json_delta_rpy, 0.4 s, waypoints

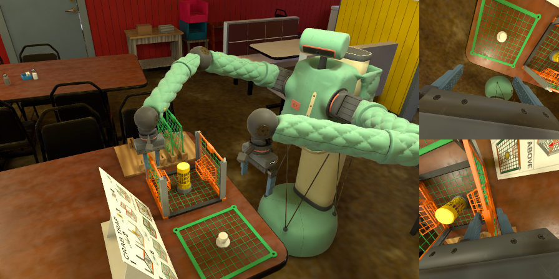R 990 -26 182, -1 0 -100, 99 -16 -1, 34. L 799 375 287, 0 0 -100, 0 -100 0, 110. Camera 1337 916 903, -47 -71 -53, -84 55 0

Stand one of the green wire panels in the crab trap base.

{"right": {"position": {"x": -6.2, "y": -9.0, "z": 44.2}}, "left": {"position": {"x": 0.4, "y": -0.1, "z": -0.3}}}
